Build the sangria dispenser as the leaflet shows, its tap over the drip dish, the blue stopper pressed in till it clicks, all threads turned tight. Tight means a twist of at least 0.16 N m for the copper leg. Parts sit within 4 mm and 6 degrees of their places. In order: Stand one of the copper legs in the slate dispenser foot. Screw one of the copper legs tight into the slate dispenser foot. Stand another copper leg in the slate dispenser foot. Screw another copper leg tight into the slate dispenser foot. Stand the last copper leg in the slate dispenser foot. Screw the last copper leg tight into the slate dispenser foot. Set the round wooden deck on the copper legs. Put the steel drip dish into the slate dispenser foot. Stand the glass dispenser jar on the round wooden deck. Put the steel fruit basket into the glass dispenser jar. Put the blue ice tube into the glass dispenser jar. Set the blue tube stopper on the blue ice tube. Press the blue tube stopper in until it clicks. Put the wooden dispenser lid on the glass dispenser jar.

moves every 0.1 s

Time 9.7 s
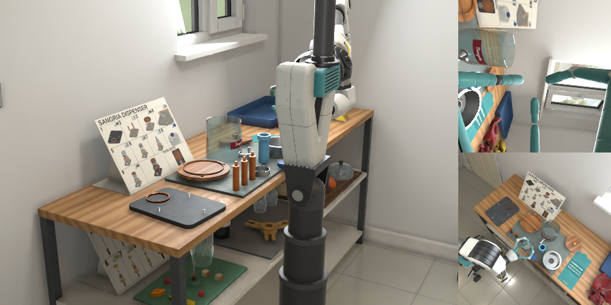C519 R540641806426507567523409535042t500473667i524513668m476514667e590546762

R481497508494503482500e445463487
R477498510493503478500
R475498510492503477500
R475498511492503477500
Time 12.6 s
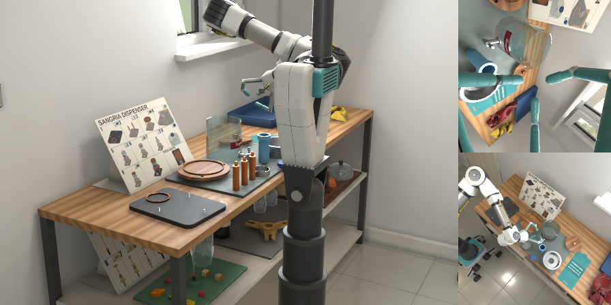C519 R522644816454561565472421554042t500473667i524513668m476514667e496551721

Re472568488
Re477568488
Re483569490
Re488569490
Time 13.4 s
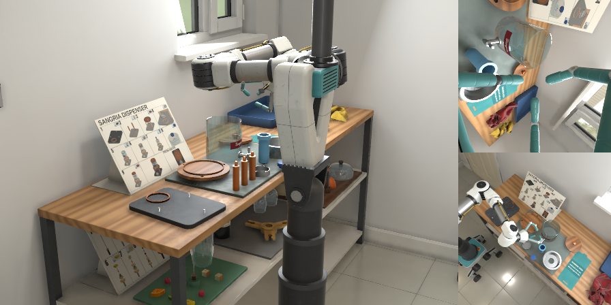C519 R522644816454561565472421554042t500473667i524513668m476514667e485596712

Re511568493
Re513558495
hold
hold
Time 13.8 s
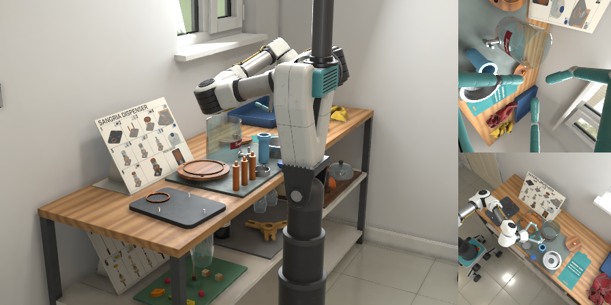C519 R522644816454561565472421554042t500473667i524513668m476514667e488615710

hold
hold
Re503507502
Re509523500
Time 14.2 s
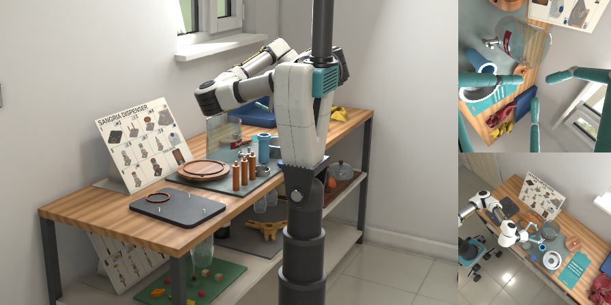C519 R522644816454560565472420554042t500473667i524513668m476514667e489616709

Re517542498
Re525554498
Re531558498
Re536558499
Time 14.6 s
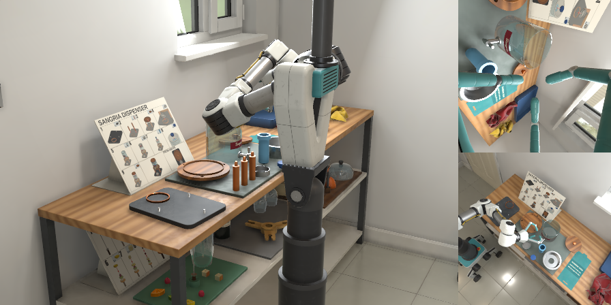C519 R522644816454561565472421554042t500473667i524513668m476514667e495631708

Re540556500
Re544554501
Re547551502
Re551547503
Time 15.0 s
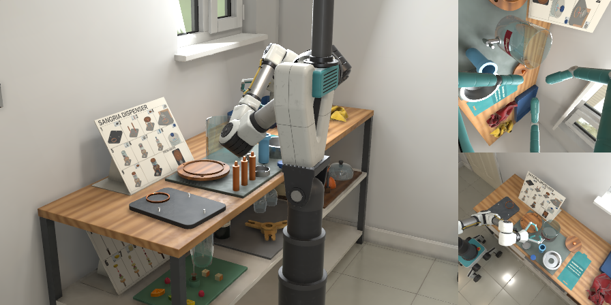C519 R522644816454561565472421554042t500473667i524513668m476514667e509649708

Re554544504
Re557540505
Re561537506
Re564533507
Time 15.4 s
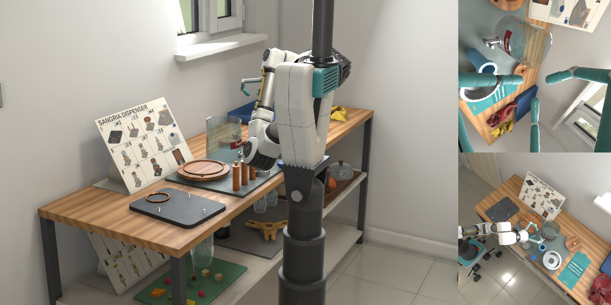C519 R522644816454561565472421554042t500473667i524513668m476514667e527663709

Re566528508
Re568523509
Re570518510
Re563513510
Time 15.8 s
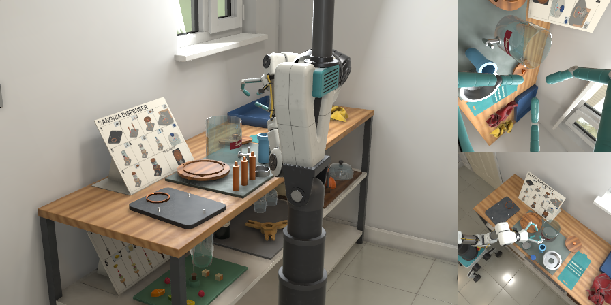C519 R522644816454561565472421554042t500473667i524513668m476514667e549671712

hold
hold
hold
hold
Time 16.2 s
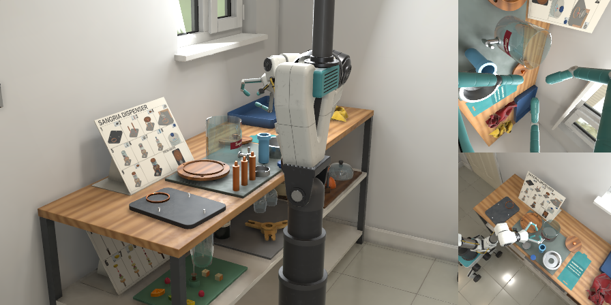C519 R522644816454560565472421554042t500473667i524513668m476514667e559673714

hold
R498500496503495496500
R494502494507489490500
R490505490513480483500
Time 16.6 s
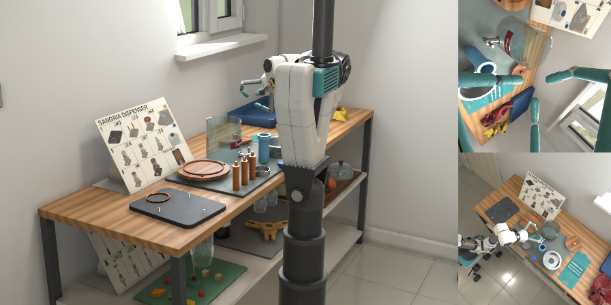C519 R521645815453560564463420548042t500473667i524513668m476514667e561674713

R488506488517473478500
R485508486519468474500
R484508486520467473500
R483509485520466472500
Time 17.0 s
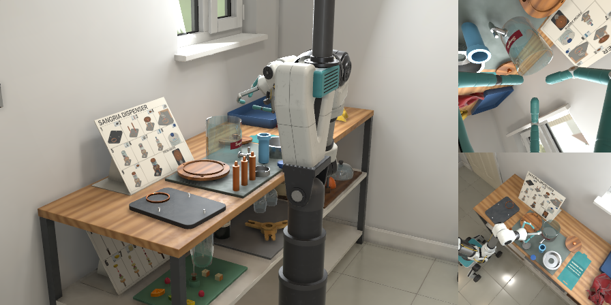C519 R516648811449561560430430512042t500473667i524513668m476514667e576674714

R483509484520465473500
R484509483520465473500
R485509481519464474500
R486509479519463475500
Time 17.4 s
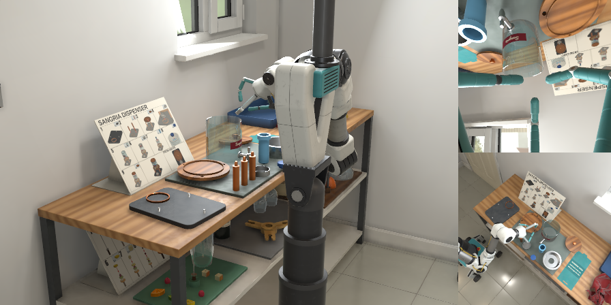C519 R510652805446565554416457467042t500473667i524513668m476514667e593670719

R487510478518462476500e542478516
R487510476517461478500
R487510475517461478500
R487510474516460478500
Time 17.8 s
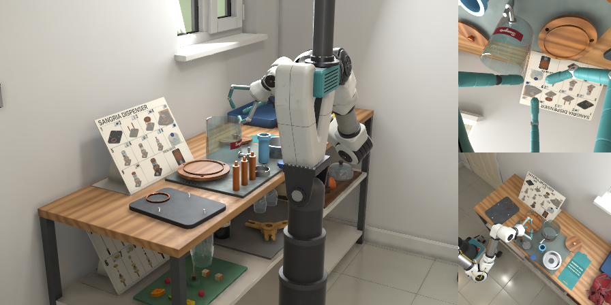C519 R506656797443570543432489427042t500473667i524513668m476514667e607662725

R488511473516460478500
R490511472514460478500e524465528
R491511470512459478500e518463530
R494510468510459477500
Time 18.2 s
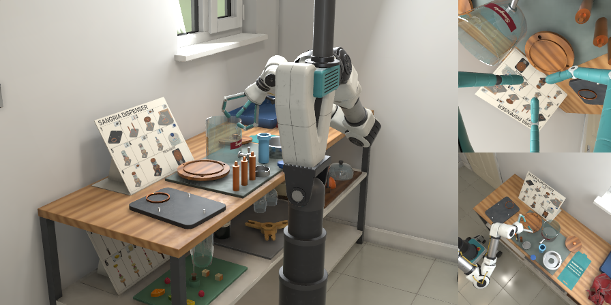C519 R502660787445579528473515405042t500473667i524513668m476514667e615650735

R496510466508459477500
R499511463505459475500
R500511461503459474500
R501510460502459474500e486440544
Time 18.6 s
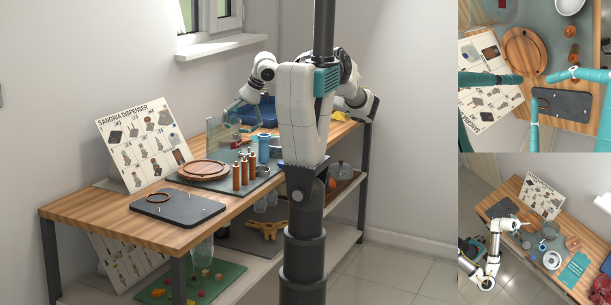C519 R503665774461591512524523406042t500473667i524513668m476514667e616633748

R501511459501460474500e478441542
R503511461501462475500e469459533
R504510463501465476500e461484523
R503509467500469479500e459502514
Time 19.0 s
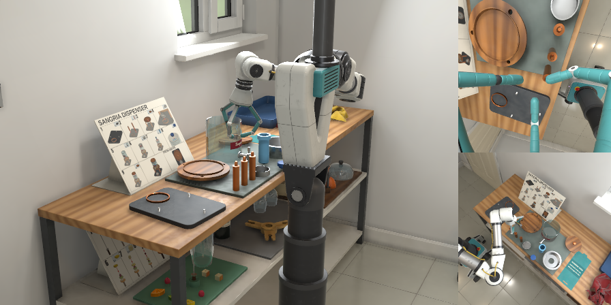C519 R505670761486599502566511426042t500473667i524513668m476514667e607618760

R501508470500474482500e462506510
R501505479500481487500e473500508
R500502487
hold
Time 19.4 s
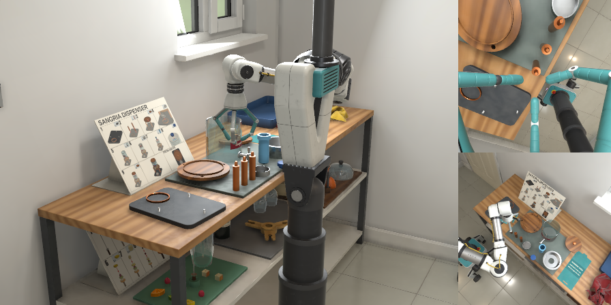C519 R506672755500600500581500441042t500473667i524513668m476514667e596620763

hold
hold
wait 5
R500505498e505493501
R501513498e508489502
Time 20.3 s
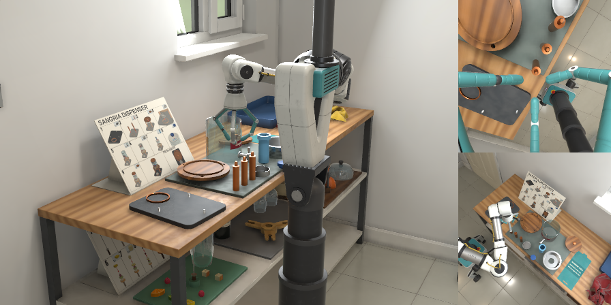C519 R506673754500600500581500441042t500473667i524513668m476514667e595620763

R502524497e509493500
R503530497e510498498
R502530496
R502525497
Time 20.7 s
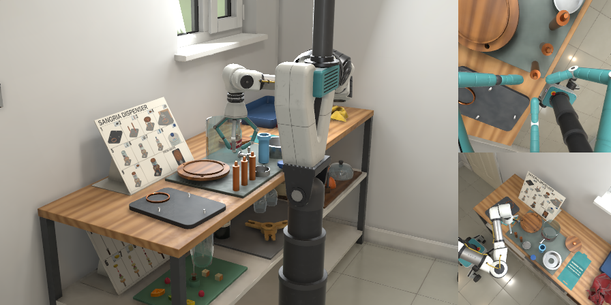C519 R507681754500600500581500441042t500473667i524513668m476514667e597619763

R501516497
R501507498501499500500
R500501498
hold
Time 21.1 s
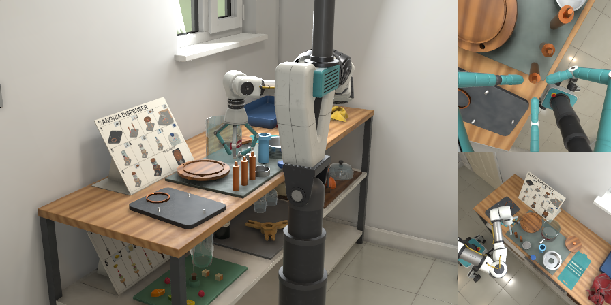C519 R507686754500600500581500442042t500473667i524513668m476514667e598620762

R500499498500500500500
hold
R500504498
R500513498
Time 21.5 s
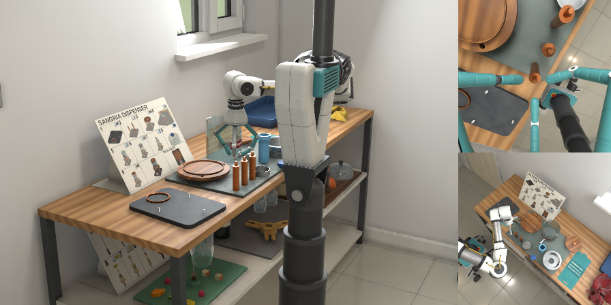C519 R507687754500600500581500442042t500473667i524513668m476514667e598621762

R500525498
R500535499
R501538499
R501535499
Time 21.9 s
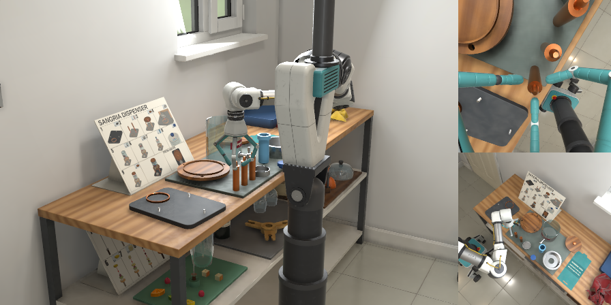C519 R507698754500600500581500442042t500473667i524513668m476514667e598624761

R501526498
R500515498
hold
hold
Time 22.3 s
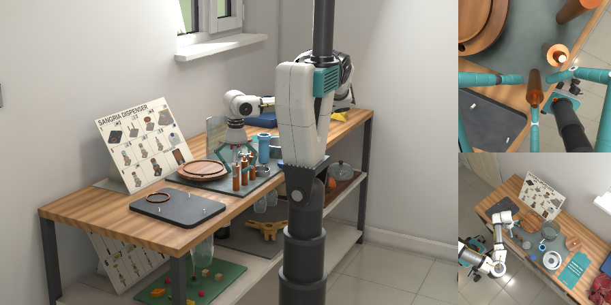C519 R507703753500600500581500442042t500473667i524513668m476514667e598627759

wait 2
Rt500506500i495497500m504497500
Rt500511500i490495500m509494500
Rt500511500i490494500m510494500
Rt500502499i498499499m502499499
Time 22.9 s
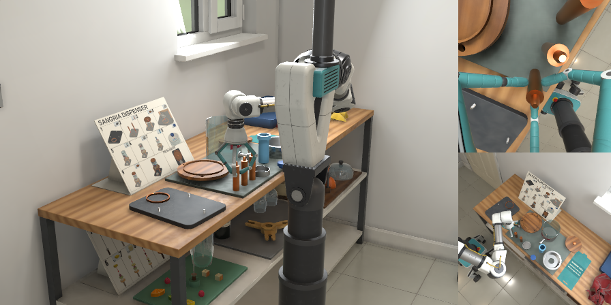C519 R507703753500600500581500442023t500483668i515509668m484509667e598627759

Rt500505497i494496496m506497497
Rt500509494i489494493m510494494
R501493499t500510495i489493494m511494494
R501482499
